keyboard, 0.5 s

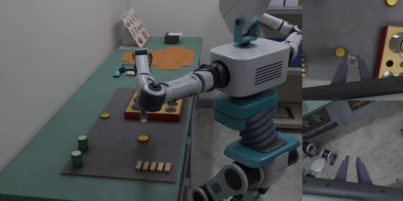R 511 619 1961, 0 100 0, 66 0 75, 24. L -56 681 1387, 0 100 0, -5 0 100, 29. Base. Camera 802, -1 41 91, 100 3 0

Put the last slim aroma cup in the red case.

L> d43 r4 w112 e3 x5
